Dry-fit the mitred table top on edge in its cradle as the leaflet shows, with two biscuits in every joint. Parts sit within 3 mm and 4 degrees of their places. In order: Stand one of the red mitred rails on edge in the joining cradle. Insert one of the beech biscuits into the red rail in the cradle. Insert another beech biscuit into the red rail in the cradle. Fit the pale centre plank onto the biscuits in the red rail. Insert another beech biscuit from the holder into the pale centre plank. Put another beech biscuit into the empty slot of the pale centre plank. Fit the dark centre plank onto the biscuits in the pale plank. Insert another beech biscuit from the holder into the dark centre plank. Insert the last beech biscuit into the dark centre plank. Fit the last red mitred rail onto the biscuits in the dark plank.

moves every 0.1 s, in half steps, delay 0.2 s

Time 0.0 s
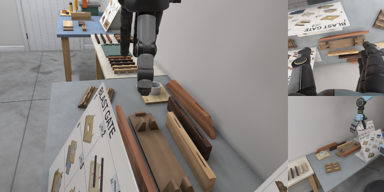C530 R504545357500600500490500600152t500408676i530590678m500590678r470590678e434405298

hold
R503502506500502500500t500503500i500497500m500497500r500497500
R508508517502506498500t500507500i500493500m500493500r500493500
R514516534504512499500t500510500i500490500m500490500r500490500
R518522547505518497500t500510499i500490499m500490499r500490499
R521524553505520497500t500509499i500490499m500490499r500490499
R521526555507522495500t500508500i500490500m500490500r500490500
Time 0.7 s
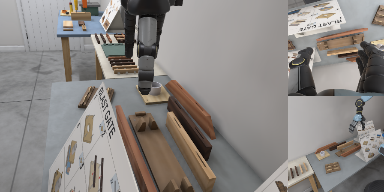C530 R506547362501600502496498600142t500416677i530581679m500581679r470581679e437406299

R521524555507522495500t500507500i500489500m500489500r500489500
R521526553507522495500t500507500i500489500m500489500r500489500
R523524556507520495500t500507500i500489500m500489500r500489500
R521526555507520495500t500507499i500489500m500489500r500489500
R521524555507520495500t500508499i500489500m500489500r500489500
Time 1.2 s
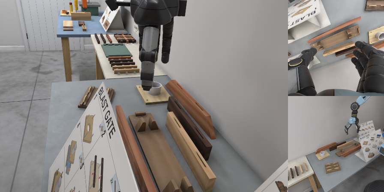C530 R511554376505600506515493599114t500427676i530565678m500565678r470565678e448410305

R521526555507522495500t500509500i500488500m500488500r500488500
R521526555507522495500t500510500i500488500m500488500r500488500
R521524555507520495500t500510500i500488500m500488500r500488500
R521524555507520495500t500510500i500488500m500488500r500488500
R521524553507520495500t500510500i500488500m500488500r500488500
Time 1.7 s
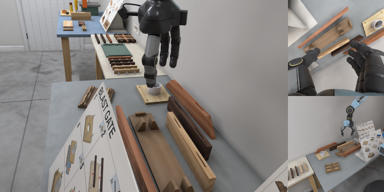C530 R517560391510599510533488594086t500439676i530548678m500548678r470548678e456415314

R521526553506522497500t500510500i500488500m500488500r500488500
R521524555507520495500t500511500i500488500m500488500r500488500
R521526555507520495500t500512500i500489500m500489500r500489500
R520524557507520495500t500512500i500495500m500495500r500495500
R521526555507522495500t500512500i500496500m500496500r500496500
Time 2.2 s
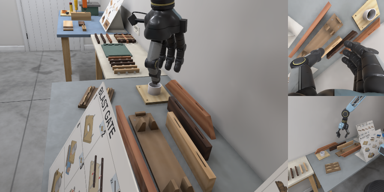C530 R523567405515598512549482585054t500453676i530530678m500530678r470530678e461421325

R521526555507522495500t500512500
R521526555507522495500t500512500
R521524555505520495500t500507498i500496499m500496499r500496499
R521524555505520495500t500501500i500499500m500499500r500499500
R521526555507520495500t500502500i500501500m500501500r500501500
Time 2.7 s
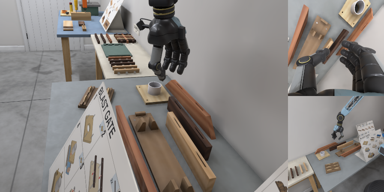C530 R528573419521597514564476573032t500470676i530525678m500525678r470525678e463428339

R521526555507522495500t500506499i500498500m500498500r500498500
R521526553507522495500t500514496i500494498m500494498r500494498
R521524555507522495500t500501500i500501500m500501500r500501500
R521524555507520495500
R521526555507520495500
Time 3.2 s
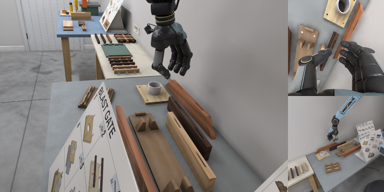C530 R534580433527595514575470559019t500478674i530520677m500520677r470520677e463436354

R521526555507520495500
R521526553505520495500
R522526549505520495500
R520526545505518497500
R521526539505514497500
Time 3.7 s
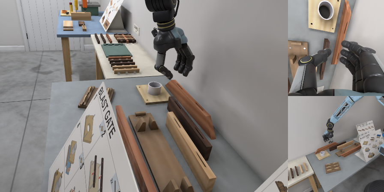C530 R539586448533594513583465543027t500474675i530524678m500524678r470524678e461446368

R524526532505510497500
R520528529505508497500
R521526523502508498500
R522524519502506498500
R520522515502504498500
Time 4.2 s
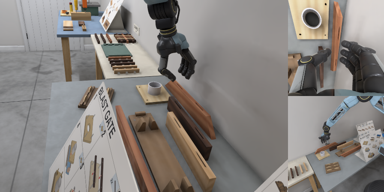C530 R545593457536593512587462532028t500474675i530524678m500524678r470524678e462457377

R517522510
R515520508
R513516506
R510508503
hold
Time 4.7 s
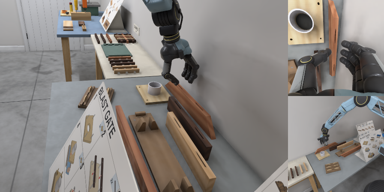C530 R550599460537592512587461529028t500474675i530524678m500524678r470524678e464465381

hold
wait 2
R502512500
R504522503502500498500
R506534503
R506534503502500498500
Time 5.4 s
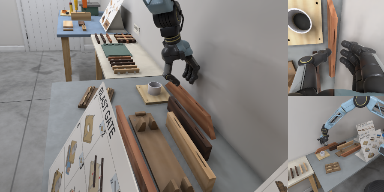C530 R551600461537592512587461529028t500474675i530524678m500524678r470524678e465467382

R504536501
R502532500e509520505
R500526500
R498520498
R497514494
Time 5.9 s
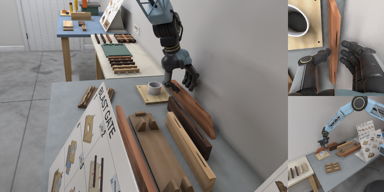C530 R552609461538592513587460529028t500474675i530524678m500524678r470524678e467472384

R498504488
R498500484
R498498486
hold
hold
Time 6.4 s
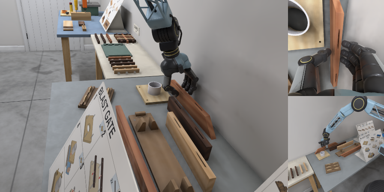C530 R551612459538592514587460529028t500474675i530525678m500525678r470525678e467473384

hold
hold
hold
R503500492
R504500486
R506504485
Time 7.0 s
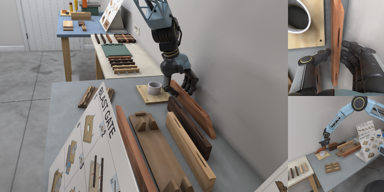C530 R551612458538592513587460529028t500474675i530525678m500525678r470525678e467472384

R506506487
R505512491
R505512495
hold
R500502498
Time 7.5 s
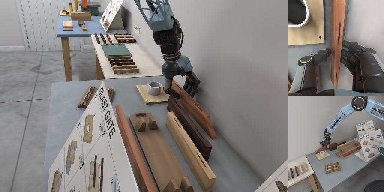C530 R552613455538592513587460529028t500474675i530525678m500525678r470525678e468472383

hold
hold
hold
Rt500501500i500499500m500499500r500499500
Rt500504500i500496500m500496500r500496500
hold
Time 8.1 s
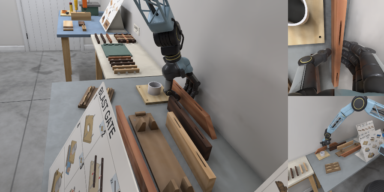C530 R553614455538592513587460529028t500474675i530525678m500525678r470525678e469473383

Rt500504500i500496500m500496500r500495500
Rt500504500i500496500m500496500r500495500
Rt500504500i500496500m500496500r500495500
Rt500499500i500496500m500495500r500501500
Rt500501500i500501500m500499500r500499500
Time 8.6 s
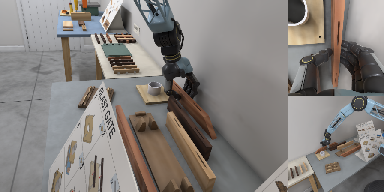C530 R553614455538592513587460529019t500478676i530520678m500520678r470520678e469473383

Rt500510496i500496498m500496498r500494498
Rt500522491i500491496m500491496r500488496
R500498500t500528487i500486495m500486495r500485495
R500486500t500526488r500486495
R500470500i500486495m500486495r500485494
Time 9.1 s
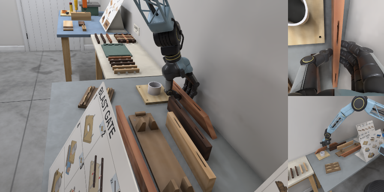C530 R553615455538592513587460529015t500480675i530518677m500518678r470519678e469473383

R500450498
R499440494
R496430487
R489430476500500502500
R481432459497500504500
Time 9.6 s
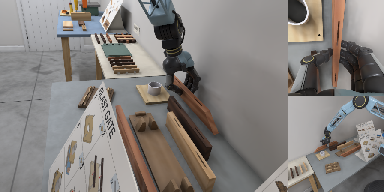C530 R553607455538592514587460529014t500480675i530518677m500518678r470518678e467467381

R476440442497500506500
R468456423497500508500
R464474406497500510500
R460488396497502510500
R458494393495502509500
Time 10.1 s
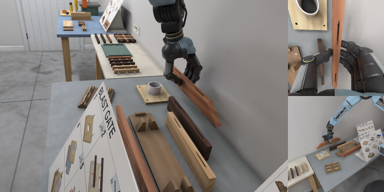C530 R548592443535593513588463529014t500480675i530517677m500518678r470518678e464451370

R454496393494500511500
R456498391494500511500
R459498389496502512500e507458432
R456498393496502512500e505462432
R456498393494500511500e503464434
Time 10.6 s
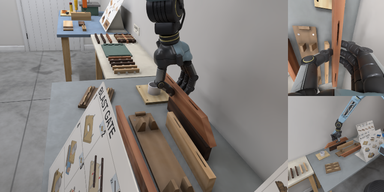C530 R537590416527596510591471530014t500480675i530517677m500518678r470518678e463438356

R456500393494500511500
R459502400497502510500
R464510410497502510500
R474526436
R487540464497500504500
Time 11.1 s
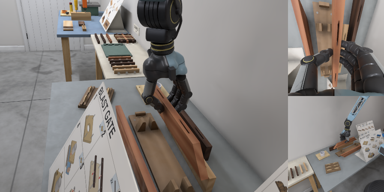C530 R526591390519598508593480529014t500480675i530517677m500518678r470518678e464428339

R494540485
R499528496498500502500
hold
R500502500
hold
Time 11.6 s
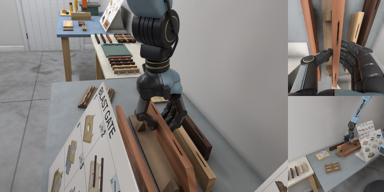C530 R522599380516599506594483529014t500480675i530517677m500518678r470518678e468431338

hold
hold
R500502500498502498500
R502506498496502497500
R500510500496502499500
R502512498
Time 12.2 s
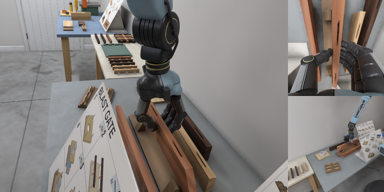C530 R522600380516599506594483529014t500480675i530517677m500518678r470518678e468431339

R500512498
R498514500
R498516502
R500520500
R500524498
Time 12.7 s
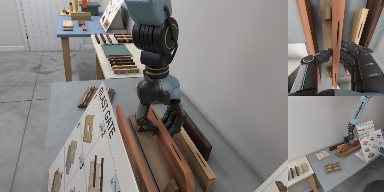C530 R522603380516599504594483528014t500480675i530517677m500518678r470518678e469433342

R498524498
R498522500
R500518500
R500516500
R500512500
